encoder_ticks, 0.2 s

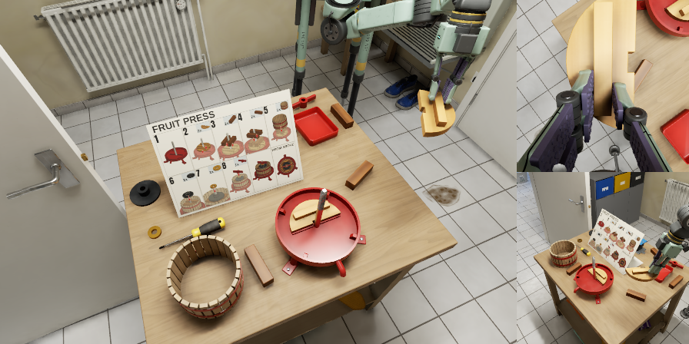R joints -55 117 64 58 -99 -105 -7, 808 202 361, 33 -2 -94, -8 -100 0, 18. Torso joints 589. Base. Camera 1457 -121 857, -59 -12 -80, -14 99 -4
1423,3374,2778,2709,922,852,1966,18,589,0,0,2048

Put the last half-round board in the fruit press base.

1422,3374,2777,2709,922,852,1966,10,589,1,1,2047
